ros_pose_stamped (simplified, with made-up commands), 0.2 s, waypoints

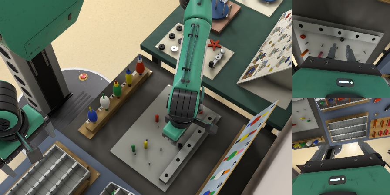R 452 -344 1063, 0 0 -100, 0 -100 0, 110. L 641 -4 809, -1 0 -100, 0 -100 0, 32. Base. Camera 858 -423 1797, -33 41 -85, 79 61 -2
right_pose: {position: {x: 0.4515, y: -0.3437, z: 1.0626}, orientation: {x: -1.000, y: 0.000, z: 0.001, w: 0.000}}
right_gripper: {position: 0.1100}
left_pose: {position: {x: 0.6407, y: -0.0038, z: 0.8092}, orientation: {x: -1.000, y: 0.000, z: 0.006, w: 0.002}}
left_gripper: {position: 0.0323}
base: {forward: 0.0000, left: 0.0000, turn_left: 0.000}

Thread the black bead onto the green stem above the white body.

right_pose: {position: {x: 0.4517, y: -0.3436, z: 1.0630}, orientation: {x: -1.000, y: 0.000, z: 0.001, w: 0.000}}
left_pose: {position: {x: 0.6533, y: -0.0058, z: 0.7951}, orientation: {x: -1.000, y: 0.000, z: 0.002, w: 0.001}}
base: {forward: -0.0001, left: 0.0000, turn_left: 0.000}
